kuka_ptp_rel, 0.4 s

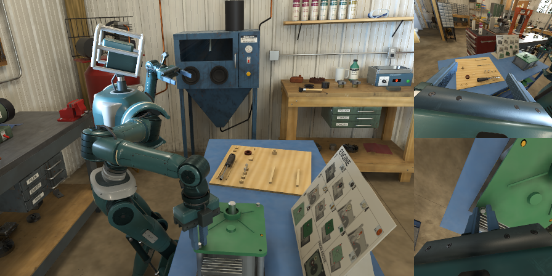R joints 74 138 -85 87 -78 85 -150, 12 -698 136, 1 -1 -100, 99 15 0, 16. L joints 48 40 6 132 -81 82 -3, 366 146 391, 40 -88 -24, -91 -39 -12, 110. Torso joints 390. Base. Camera -262 -1282 682, 44 82 -37, 88 -48 -4

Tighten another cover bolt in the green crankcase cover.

R: PTP_REL {A1 -0.06, A2 0.03, A3 0.05, A4 0.06, A5 0.03, A6 -0.03, A7 0.26}
R: GRIP(0.0)
